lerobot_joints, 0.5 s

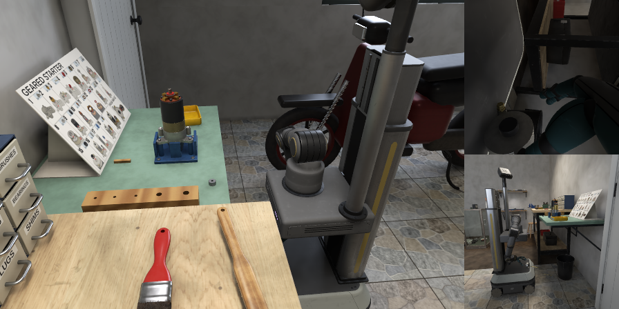R joints 88 106 -18 99 -106 -72 -82, 122 -65 320, 72 -9 -69, 32 92 21, 81, tips 13 -11 103, 20 88 105, 6 90 106. Torso joints 299. Base. Camera 406 919 1379, -8 -84 -53, -100 10 0
{"j1.pos": 87.6, "j2.pos": 105.8, "j3.pos": -17.6, "j4.pos": 99.2, "j5.pos": -106.5, "j6.pos": -71.7, "j7.pos": -82.0, "grip.pos": 100, "thumb_x.pos": 12.5, "thumb_y.pos": -10.8, "thumb_z.pos": 103.1, "index_x.pos": 20.4, "index_y.pos": 87.6, "index_z.pos": 104.9, "middle_x.pos": 5.6, "middle_y.pos": 89.8, "middle_z.pos": 105.7, "t1.pos": 298.5, "forward.pos": 0.0, "left.pos": 0.0, "turn_left.pos": 0.0}

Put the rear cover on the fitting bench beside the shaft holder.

{"j1.pos": 85.9, "j2.pos": 109.6, "j3.pos": -13.9, "j4.pos": 93.3, "j5.pos": -104.7, "j6.pos": -69.7, "j7.pos": -78.4, "grip.pos": 100, "thumb_x.pos": 12.6, "thumb_y.pos": -10.9, "thumb_z.pos": 103.3, "index_x.pos": 20.4, "index_y.pos": 88.8, "index_z.pos": 104.8, "middle_x.pos": 5.5, "middle_y.pos": 90.0, "middle_z.pos": 105.7, "t1.pos": 298.5, "forward.pos": 0.0, "left.pos": 0.0, "turn_left.pos": 0.0}
